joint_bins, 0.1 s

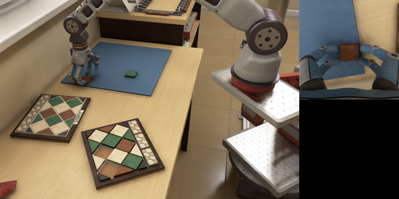R joints 38 55 77 0 48 -72, 844 -410 15, 0 1 -100, 83 56 0, 48, tips 19 -32 131, 18 32 131, -18 32 131, -18 -32 130. Torso joints 317. Base. Camera 1085 645 670, -37 -72 -59, -89 46 0

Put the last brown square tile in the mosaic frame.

128 128 128 128 128 128 97 128 128 128 128 128 128 128 128 128 128 128 128 128 128 128 128
